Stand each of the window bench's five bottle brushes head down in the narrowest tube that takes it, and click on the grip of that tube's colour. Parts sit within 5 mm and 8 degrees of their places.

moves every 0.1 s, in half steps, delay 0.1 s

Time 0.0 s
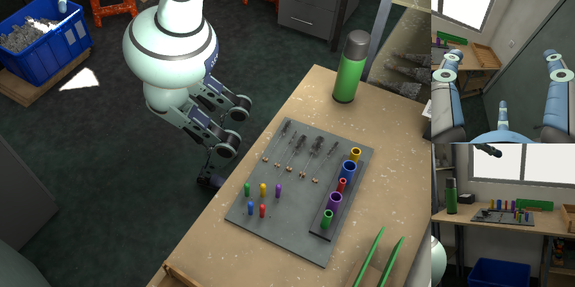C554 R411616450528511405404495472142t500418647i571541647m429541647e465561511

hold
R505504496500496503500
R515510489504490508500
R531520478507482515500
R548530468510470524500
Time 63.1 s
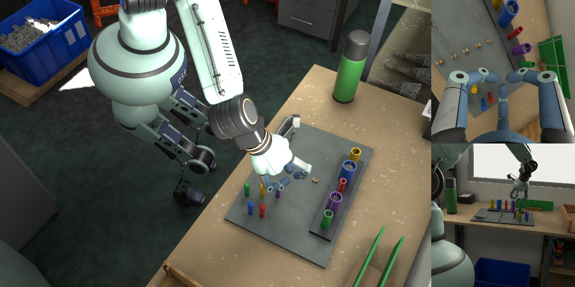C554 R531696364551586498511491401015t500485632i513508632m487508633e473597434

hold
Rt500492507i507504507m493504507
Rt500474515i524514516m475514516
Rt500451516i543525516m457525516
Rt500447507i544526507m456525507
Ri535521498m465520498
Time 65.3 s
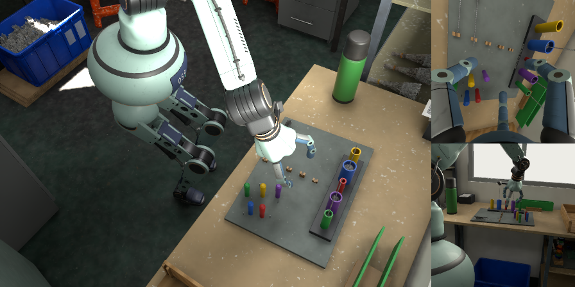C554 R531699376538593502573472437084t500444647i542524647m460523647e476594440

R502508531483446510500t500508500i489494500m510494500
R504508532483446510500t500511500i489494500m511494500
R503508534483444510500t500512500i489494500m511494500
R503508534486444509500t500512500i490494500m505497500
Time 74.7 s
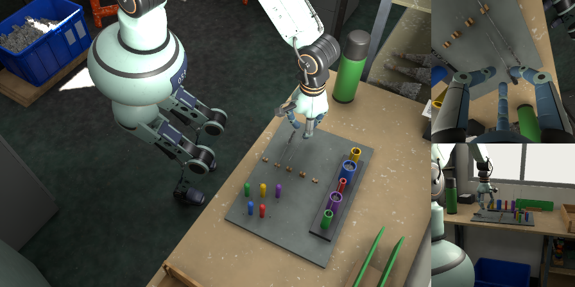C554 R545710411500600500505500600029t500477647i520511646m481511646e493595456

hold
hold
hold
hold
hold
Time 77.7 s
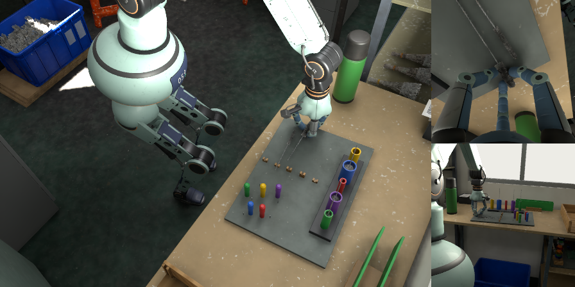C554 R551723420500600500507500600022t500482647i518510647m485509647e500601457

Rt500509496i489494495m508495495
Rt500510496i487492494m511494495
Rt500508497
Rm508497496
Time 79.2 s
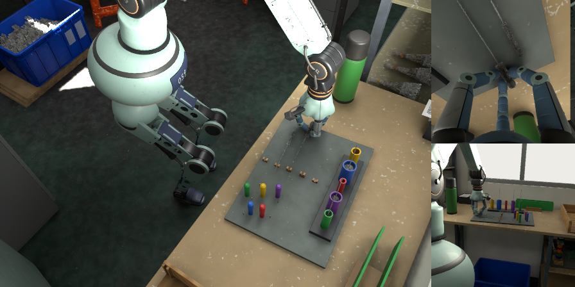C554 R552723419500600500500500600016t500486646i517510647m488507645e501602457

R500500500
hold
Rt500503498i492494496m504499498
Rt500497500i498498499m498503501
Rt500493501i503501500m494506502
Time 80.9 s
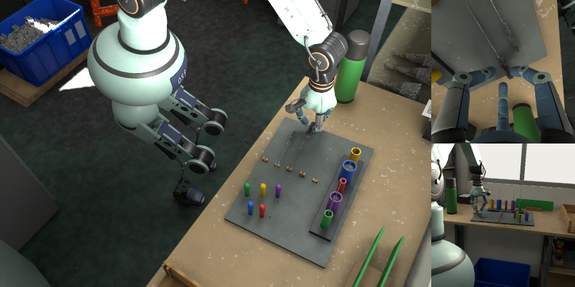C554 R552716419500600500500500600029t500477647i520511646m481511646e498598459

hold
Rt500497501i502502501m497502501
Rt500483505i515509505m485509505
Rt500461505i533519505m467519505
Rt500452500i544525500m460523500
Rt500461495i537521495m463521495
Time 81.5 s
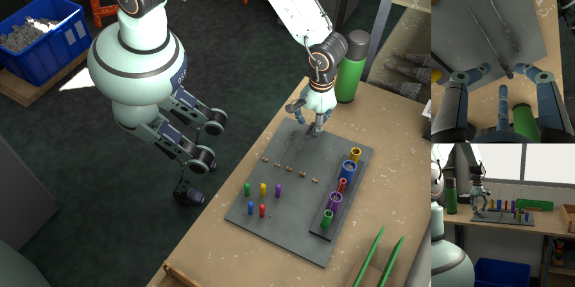C554 R552716419500600500500500600080t500450653i541524652m459524652e498598459

Rt500477494
Rt500488496
hold
hold
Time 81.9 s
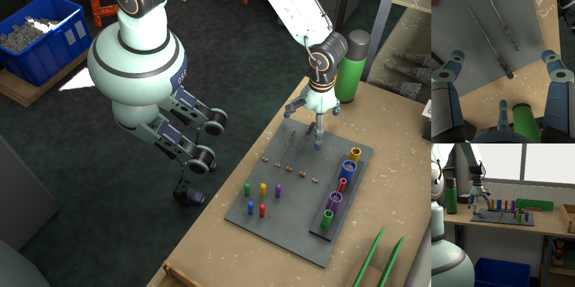C554 R552716419500600500500500600142t500418646i570540647m430540647e498598459

Rm499501500
Rt500514501i490494500m510494500
R498500499t500515501
R495500496t500512500i490495500m509494500
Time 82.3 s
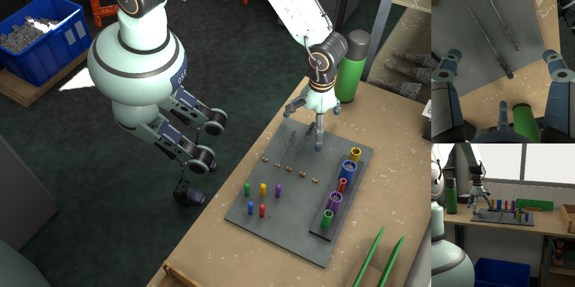C554 R552716419500600500500500600142t500420647i568539647m432539647e498598459

R495498494t500507499i491495499m509495499
R493498493t500505500i490495500m509495500
R490500493502498501500t500505500i490494500m510495500
R489500492t500506500i489494500m510494500
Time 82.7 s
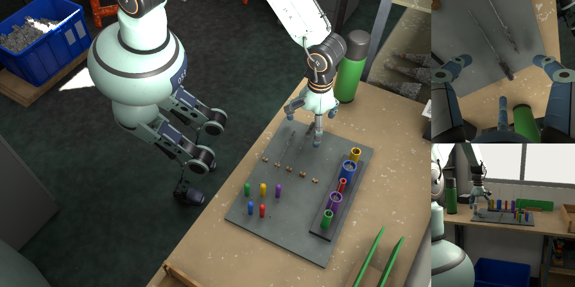C554 R551716418500600500500500600112t500434647i554532647m445531647e498598458

R488498489t500507500i490494500m510494500
R485498487t500508500i490494500m510494500
R483498485500498500500t500509500i490494495m510494496
R482498484t500509500i490494492m510494493
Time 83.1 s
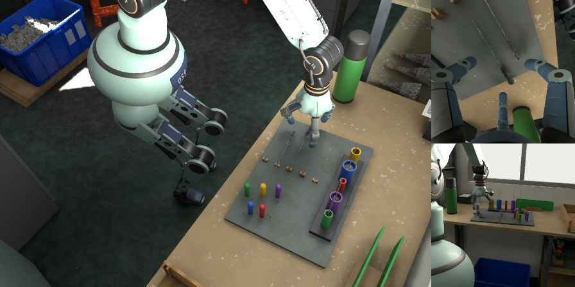C554 R548715416500600500499500600085t500444647i541524647m459524647e496597457

R480498483t500509500i488493487m511494488
R477498481500498500500t500510497i490494490m511494489
R475498480t500512492i490494494m510494493
R476498478t500512489i491495498m509495497
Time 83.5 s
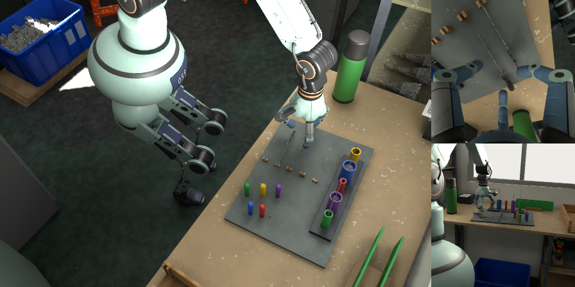C554 R544715412500600500498500600058t500454646i528516634m471517635e495596455

R477498481499498502500t500512489i489494499m511494499
R478498482t500510493i491495500m510494500
R478498482500498500500t500508497i496497500m504497500
R480498483t500506499i497498500m504498500
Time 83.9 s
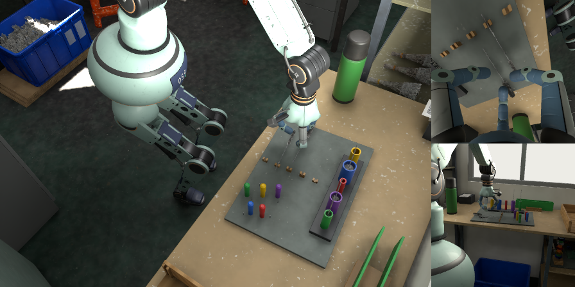C554 R538714407500600500496500600027t500471633i515509633m484509633e492595453

R483498485t500505500
R485498487t500504500
R487498488500498500500t500507500
R489498492
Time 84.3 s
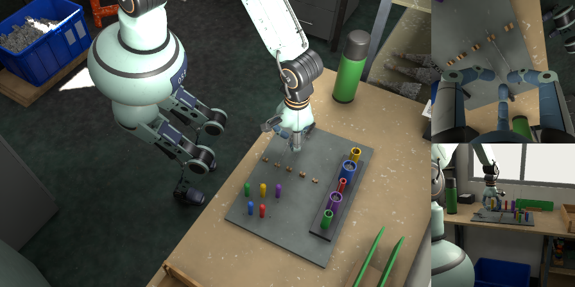C554 R535714405500600500496500600020t500477633i514508633m487508633e491595452

R490500493t500505500
R491500491t500501499i498499499m502498499
R493500493t500503498i494497496m506496496
R494498495t500501500i498499499m502499499
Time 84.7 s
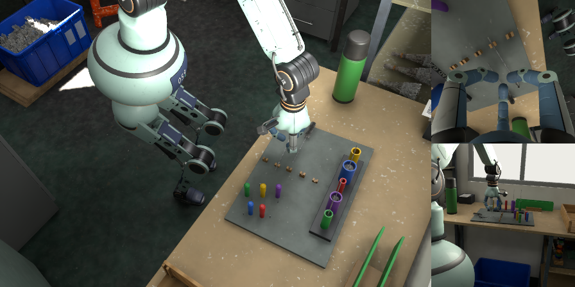C554 R533714403500600500495500600016t500483632i513508632m487508633e490595451

R495498496t500501501i502501501m498501501
R497500498
R497500498500498500500
R497500498
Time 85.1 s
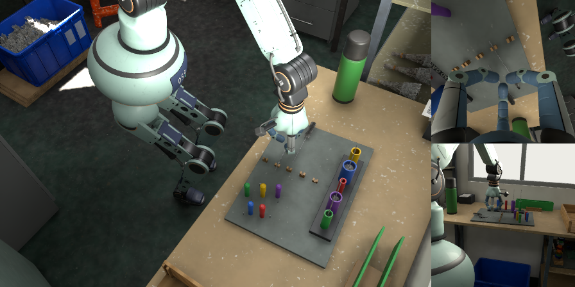C554 R532714402500600500495500600014t500484633i513507632m488507632e489594451

hold
R498500499
R498500499
R498500499
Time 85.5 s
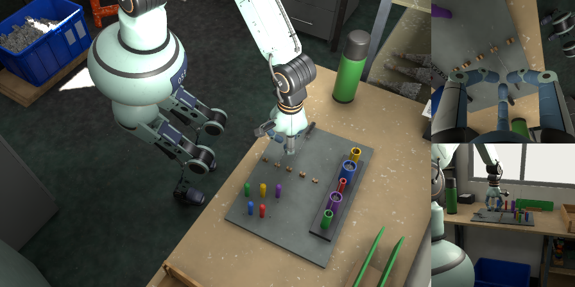C554 R531714401500600500494500600015t500484633i513508632m487507632e489594451

R498500499
R498500499
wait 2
R502510504
R506522509
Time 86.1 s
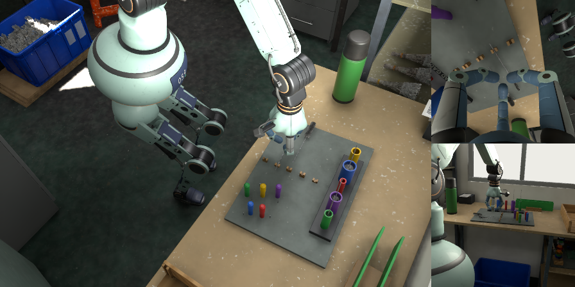C554 R531714401500600500494500600015t500484633i513508632m487507632e489594451

R506538509
R504550508497500500500
R504546505
R500536503500500500500
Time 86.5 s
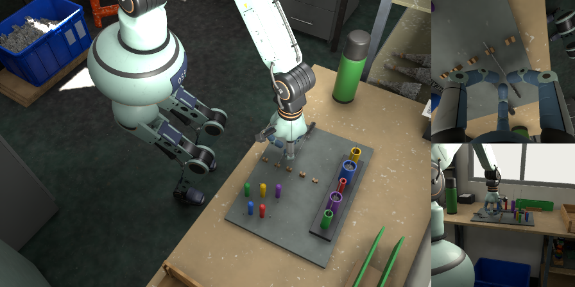C554 R532724403499600499494501600015t500484633i513508632m487507632e492599449

R500522500
R500516500
hold
R500506500
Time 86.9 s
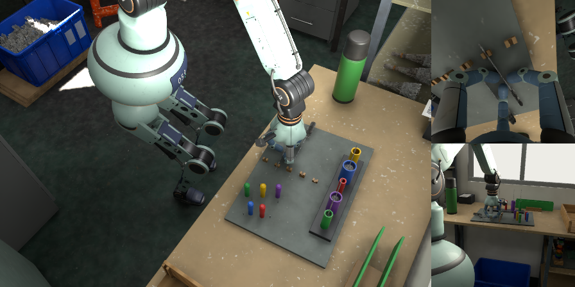C554 R532727403500600500494500600014t500484632i513508632m487507632e493601448

Ri500500501
Rt500500501m499501501
Rt500505501i496498501m503498501
R501504498
R504504498m504498501
Rt500504500i496498500m504498500
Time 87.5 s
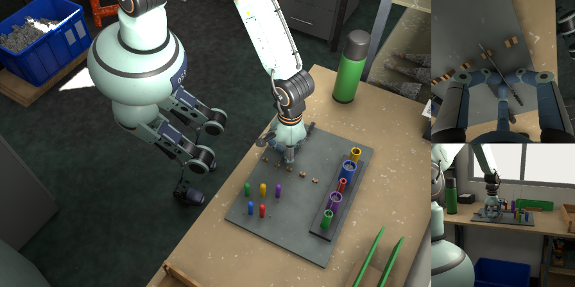C554 R532727403500600500494500600006t500490632i510506632m491506632e493601448

Rt500504500i496498500m504497500
Rt500504500i501500500m504497500
Rt500504500i501501500
Rt500501499i498499499m501499499
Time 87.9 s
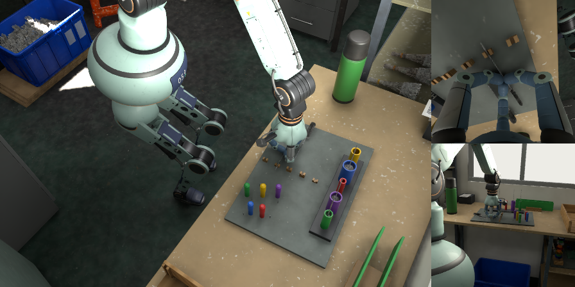C554 R533727403500600499494500600002t500493633i509505632m493504633e493601448

Rt500502498i495497497m504498497
Ri494497497
Rt500503498i495497497m504497497
R500498500
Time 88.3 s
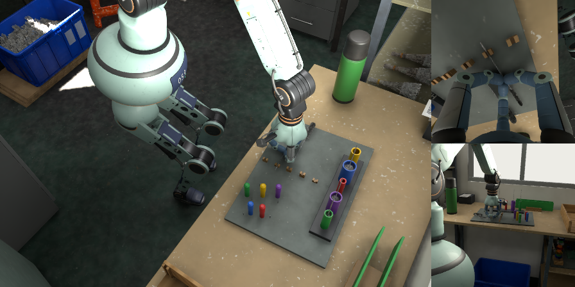C554 R533727403500600500494500600001t500493632i509505632m493504632e493601448

R500492500
R500486500
R498480499
R498474499
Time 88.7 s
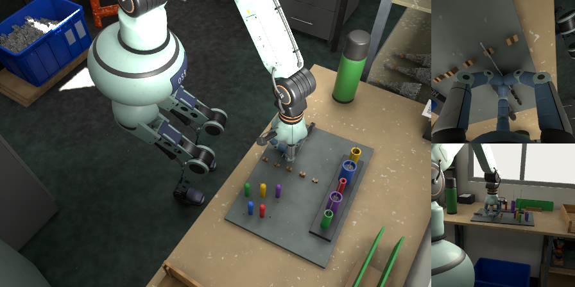C554 R533725403500600500494500600000t500493632i508504632m493504632e493600448

R500470500
R500468500
R500470500
R500480500
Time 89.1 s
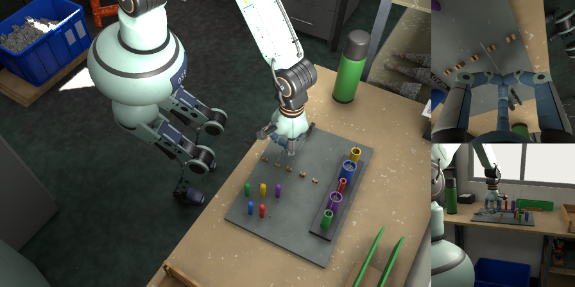C554 R532717403500600500494500600000t500493632i508504632m493504632e490596450

R500488500
R500494500
hold
hold
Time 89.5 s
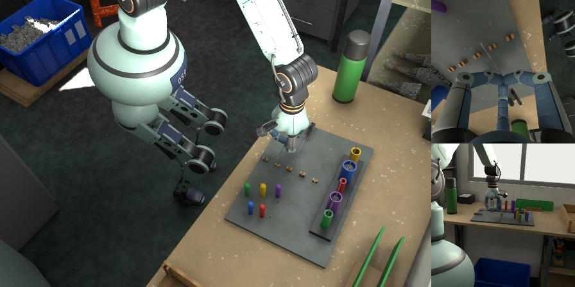C554 R532716403500600500494500600000t500493632i508504632m493504632e490595451

R501500498502510497500
R505498496503522492500
R507494493505538489500
R509490491509552484500
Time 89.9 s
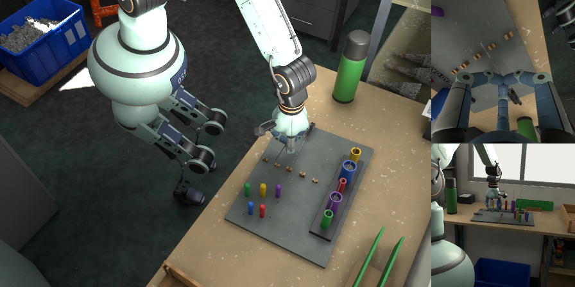C554 R534715402505600502511498599000t500493632i508504632m493504632e489595450

R510488490512564479500
R513488489516574477500
R517486487521578478500
R517484487525576479500
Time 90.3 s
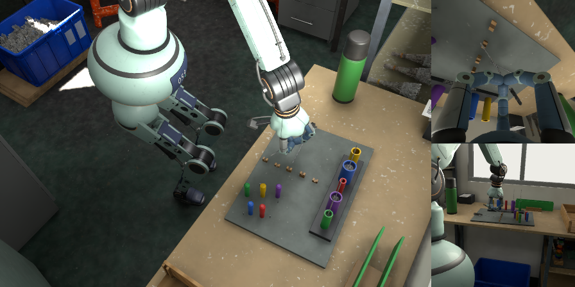C554 R536713400520598506553484583000t500493632i508504632m493504632e486594449

R517484487528576478500
R517484490530572479500
R520484490532572479500
R523484489535572479500
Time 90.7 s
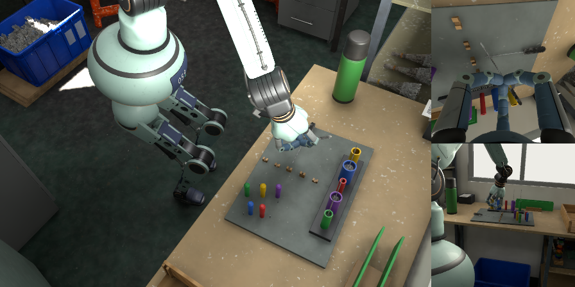C554 R541709398539592509585461536000t500493632i508504632m493504632e483593446

R521482488538570478500
R522480486539566477500
R523478485542564476500
R523478485545564476500
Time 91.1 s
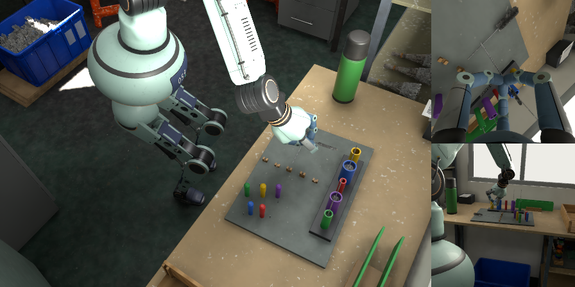C554 R547704395558581509580445477000t500493632i508504632m493504632e481593444

R523478485548560475500
R525476483549558474500
R524474480550556472500
R524474478551554470500
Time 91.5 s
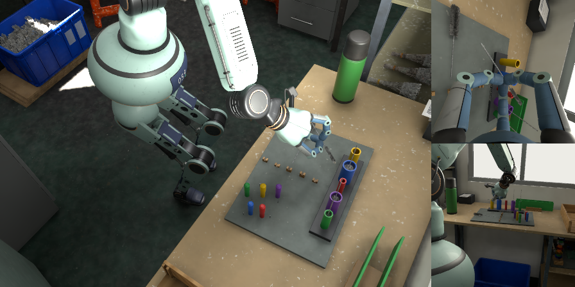C554 R554698391577564504542454422000t500493632i508504632m493504632e480595441

R520474475552552469500
R520474475553550467500
R519474474553548467500
R516474472553546464500
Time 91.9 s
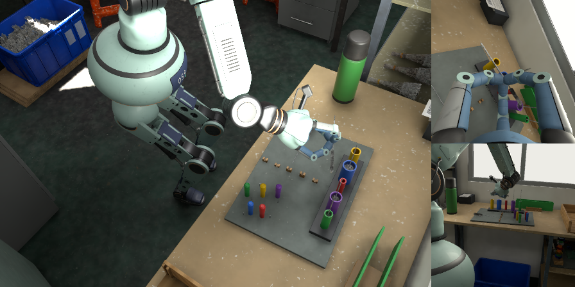C554 R558692385588546496504482402000t500493632i508504632m493504632e480597439

R514474471554542463500
R512476469555540461500
R512478469556538459500
R509482470555536458500
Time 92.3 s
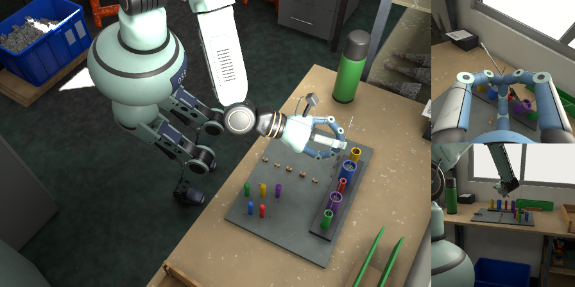C554 R561686378595526481474528408000t500493632i508504632m493504632e481600437

R506486467556534457500
R505490469553532457500
R502494474547526462500
R501496481537520470500
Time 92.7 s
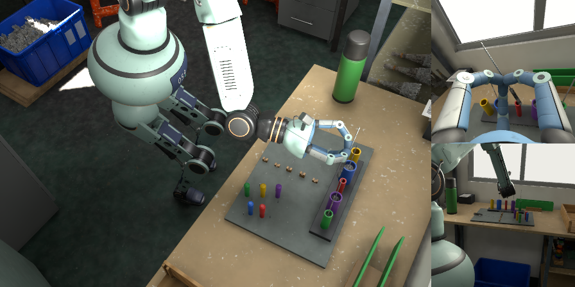C554 R562682370593506463471574439000t500493632i508504632m493504632e485606435

R501500486525514479500
R500500490514508488500
R501500496507504493500
R501500498504502495500
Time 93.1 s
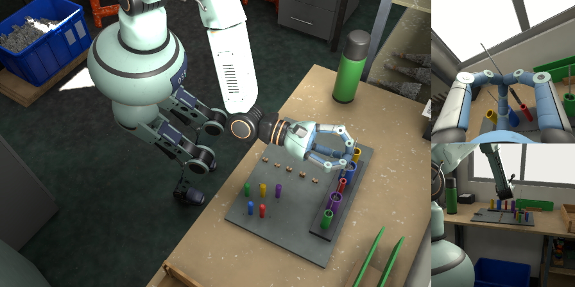C554 R562682368590501457476584452000t500493632i508504632m493504632e486607435

R500500500
hold
hold
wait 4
R502508497502500501500
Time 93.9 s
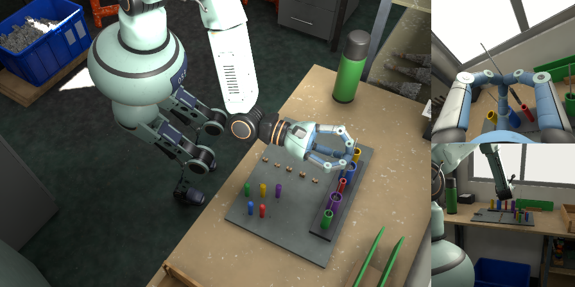C554 R562682368590500456477585452000t500493632i508504632m493504632e487608435

R505518494500500503500
R505524496
R500528500
R500528500
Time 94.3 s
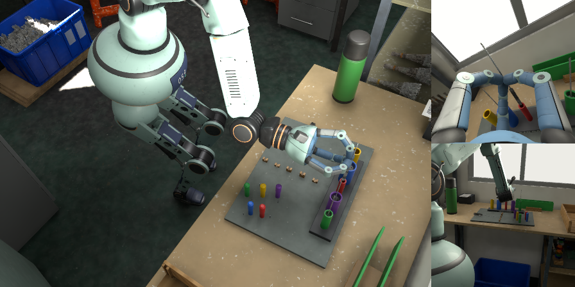C554 R563686367590501456476585453000t500493632i508504632m493504632e487610434

R500530500
R500534500
R500538500500500503500
R500532500508500513500
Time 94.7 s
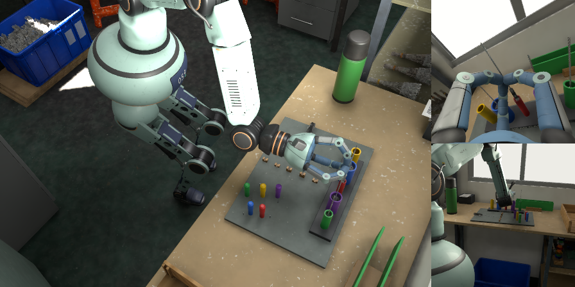C554 R563693367590501456476585453000t500493632i508504632m493504632e489616432

R500524500514500525500
R500514500517500537500
R502510501520500544500
R502510501523500546500
